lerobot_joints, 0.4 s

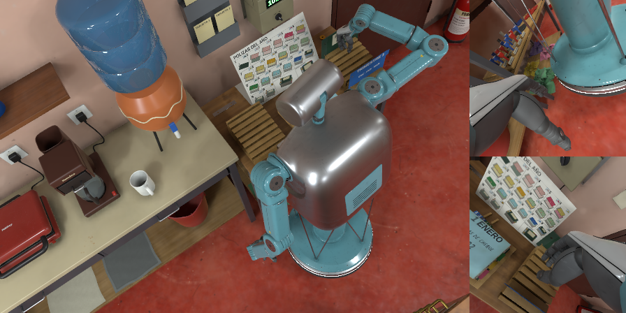R joints 113 101 -89 122 84 -81 28, 383 -458 985, -21 2 -98, 97 -10 -21, 21, tips 14 29 124, 22 68 127, 4 64 128. L joints -17 14 8 53 83 -39 -127, 104 322 407, -8 12 -99, -57 81 14, 96, tips 15 12 123, 21 -106 124, 4 -106 125. Torso joints 240. Base. Camera -408 524 2327, 46 -18 -87, -62 -77 -17
{"right_j1.pos": 113.5, "right_j2.pos": 100.8, "right_j3.pos": -88.6, "right_j4.pos": 122.5, "right_j5.pos": 83.8, "right_j6.pos": -80.9, "right_j7.pos": 27.9, "right_grip.pos": 22, "right_thumb_x.pos": 14.0, "right_thumb_y.pos": 29.5, "right_thumb_z.pos": 124.2, "right_index_x.pos": 21.7, "right_index_y.pos": 67.7, "right_index_z.pos": 127.5, "right_middle_x.pos": 4.4, "right_middle_y.pos": 63.8, "right_middle_z.pos": 127.7, "left_j1.pos": -16.9, "left_j2.pos": 14.1, "left_j3.pos": 8.2, "left_j4.pos": 52.6, "left_j5.pos": 82.9, "left_j6.pos": -39.3, "left_j7.pos": -127.2, "left_grip.pos": 100, "left_thumb_x.pos": 15.2, "left_thumb_y.pos": 12.0, "left_thumb_z.pos": 123.1, "left_index_x.pos": 21.2, "left_index_y.pos": -105.6, "left_index_z.pos": 124.2, "left_middle_x.pos": 4.1, "left_middle_y.pos": -106.2, "left_middle_z.pos": 125.3, "t1.pos": 240.3, "forward.pos": 0.0, "left.pos": 0.0, "turn_left.pos": 0.0}

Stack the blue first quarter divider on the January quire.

{"right_j1.pos": 113.2, "right_j2.pos": 112.0, "right_j3.pos": -90.0, "right_j4.pos": 125.4, "right_j5.pos": 81.8, "right_j6.pos": -71.4, "right_j7.pos": 20.5, "right_grip.pos": 9, "right_thumb_x.pos": 15.0, "right_thumb_y.pos": 34.5, "right_thumb_z.pos": 124.2, "right_index_x.pos": 20.7, "right_index_y.pos": 57.7, "right_index_z.pos": 125.5, "right_middle_x.pos": 4.4, "right_middle_y.pos": 57.8, "right_middle_z.pos": 125.7, "left_j1.pos": -16.9, "left_j2.pos": 14.1, "left_j3.pos": 8.2, "left_j4.pos": 52.6, "left_j5.pos": 82.9, "left_j6.pos": -39.3, "left_j7.pos": -127.2, "left_grip.pos": 100, "left_thumb_x.pos": 15.1, "left_thumb_y.pos": 11.9, "left_thumb_z.pos": 123.1, "left_index_x.pos": 21.2, "left_index_y.pos": -105.6, "left_index_z.pos": 124.3, "left_middle_x.pos": 4.1, "left_middle_y.pos": -106.1, "left_middle_z.pos": 125.3, "t1.pos": 240.3, "forward.pos": 0.3, "left.pos": 0.1, "turn_left.pos": 0.0}
